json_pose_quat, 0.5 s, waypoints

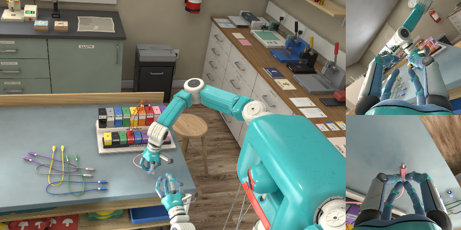R 441 -353 48, 10 -4 -99, 100 1 9, 8, tips 0 -13 122, 14 0 122, 0 9 120, -9 0 120. L 418 -154 183, 8 -96 25, -100 -8 1, 30, tips 0 22 124, 22 0 123, 0 -22 123, -22 0 123. Base. Camera 729 739 1123, -26 -78 -56, -96 23 12
{"right": {"position": [0.441, -0.353, 0.048], "rotation": [0.047, 0.702, 0.710, 0.021], "gripper": 0.008, "thumb": [0.000, -0.013, 0.122], "index": [0.014, 0.000, 0.122], "middle": [0.000, 0.009, 0.120], "ring": [-0.009, 0.000, 0.120]}, "left": {"position": [0.418, -0.154, 0.183], "rotation": [0.538, 0.451, -0.413, 0.580], "gripper": 0.030, "thumb": [0.000, 0.022, 0.124], "index": [0.022, 0.000, 0.123], "middle": [0.000, -0.022, 0.123], "ring": [-0.022, 0.000, 0.123]}, "base": [0.000, 0.000, 0.000]}

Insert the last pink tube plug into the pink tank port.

{"right": {"position": [0.437, -0.349, 0.172], "rotation": [0.022, 0.827, 0.562, -0.003], "gripper": 0.000, "thumb": [0.000, -0.003, 0.118], "index": [-0.002, 0.000, 0.115], "middle": [0.000, 0.000, 0.116], "ring": [-0.001, 0.000, 0.116]}, "left": {"position": [0.425, -0.224, 0.203], "rotation": [0.539, 0.447, -0.413, 0.583], "thumb": [0.000, 0.021, 0.124], "ring": [-0.021, 0.000, 0.123]}}
